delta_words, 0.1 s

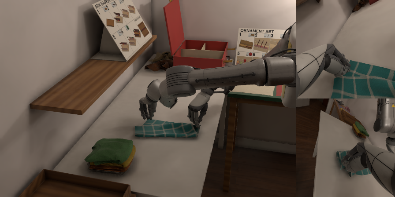R 211 846 1406, -2 100 -2, -79 -3 -61, 0, tips 21 61 127, 27 65 137, 6 49 130, -11 53 132. L -23 845 1485, -1 100 3, 47 3 -88, 0, tips 18 -45 134, 25 -55 136, 7 -53 135, -11 -55 131. Base. Camera 888, -2 45 89, 100 4 0

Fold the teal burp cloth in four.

R right 0t501519488i494470487m499499499r500500500 L left 1 cw 4 open 13t498512500i502485502m500487501r500491500 B500500500
